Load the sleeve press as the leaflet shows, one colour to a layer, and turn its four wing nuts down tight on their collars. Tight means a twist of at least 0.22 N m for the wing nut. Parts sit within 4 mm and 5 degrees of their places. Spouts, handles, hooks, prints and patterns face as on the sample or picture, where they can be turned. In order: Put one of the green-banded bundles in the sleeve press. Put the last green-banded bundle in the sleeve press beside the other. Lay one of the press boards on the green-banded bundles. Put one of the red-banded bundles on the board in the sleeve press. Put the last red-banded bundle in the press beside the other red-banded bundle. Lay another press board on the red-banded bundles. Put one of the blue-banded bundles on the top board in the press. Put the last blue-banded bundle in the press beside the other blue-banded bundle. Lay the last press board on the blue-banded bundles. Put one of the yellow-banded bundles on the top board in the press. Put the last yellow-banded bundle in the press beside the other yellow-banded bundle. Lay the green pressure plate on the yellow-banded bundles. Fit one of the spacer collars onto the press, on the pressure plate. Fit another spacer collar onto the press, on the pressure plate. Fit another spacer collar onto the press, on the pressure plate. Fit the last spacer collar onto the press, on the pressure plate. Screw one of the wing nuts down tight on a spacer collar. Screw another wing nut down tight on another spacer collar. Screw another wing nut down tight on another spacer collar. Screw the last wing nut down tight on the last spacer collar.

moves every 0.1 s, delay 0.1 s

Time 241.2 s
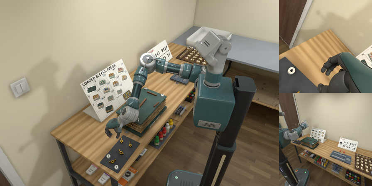C537 R460737453501600501404501528028t515526625i524568625m507568626r490541565l479539559e510653513

R486525463499484501500
R489522473499488501500e501548493
R494518485500493500500e504550503
R498514498e505536506
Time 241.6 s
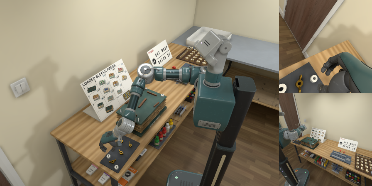C537 R455747438501600501400501508028t515526625i524568625m507568626r490541565l479539559e510669508

R499505501500500501500
hold
hold
R501500500
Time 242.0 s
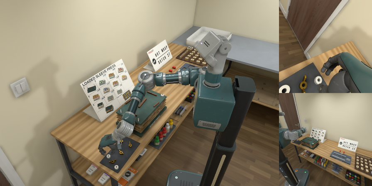C537 R454749439500600501400500508028t515526625i524568625m507568626r490541565l479539559e510672508

R501503500
R500508501e502510500
R499512501e503516500
R500514501e504518500
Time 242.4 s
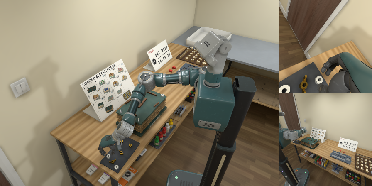C537 R454752439501600501400500508028t515526625i524568625m507568626r490541565l479539559e511675508

R501513500e504517500
R501511499e504515499
R501508499e503512499
R500503500
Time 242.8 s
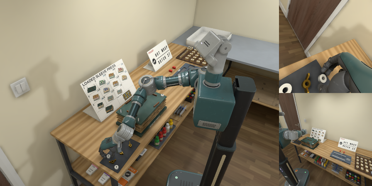C537 R454756439500600501400500508028t514525625i524568625m507568626r490541565l479539559e512681508

hold
Rt501500500
R501502500
Rt500506500i500495500m500494500
R501501500e502506501
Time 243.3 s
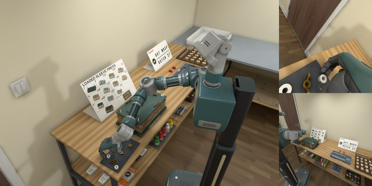C537 R454756439501600501400501508027t515525625i524567625m507567626r490541565l479539559e513681508

Ri500495500m500494500e502507501
Rt501508499i500495500m500494500
Rt501508499i500495500m500494500
Rt501506500i500494500m500497500
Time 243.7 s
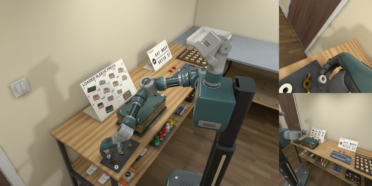C537 R454756439501600501400501508016t515529625i524560626m507560626r490541565l479539559e513683508

R501497500t500502499i500494500m500500499e501502502
R501488500t501508498i499498499m499497498e502504504
R502477506t501513496i499497498m499493497r500500498l500500498e502500512
R505468516r500500497l501500497
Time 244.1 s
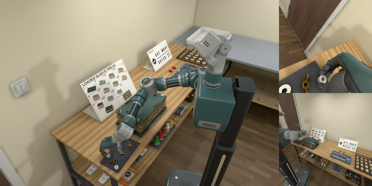C537 R454752440501600501400501508015t515530625i524559626m506560626r490541565l479539559e513683511

R508464527i499495498
R510463535t501512497r500500497l501501497
R511466541t501513497i498494498m500492497r500500497
R512469544t501514496l500500498
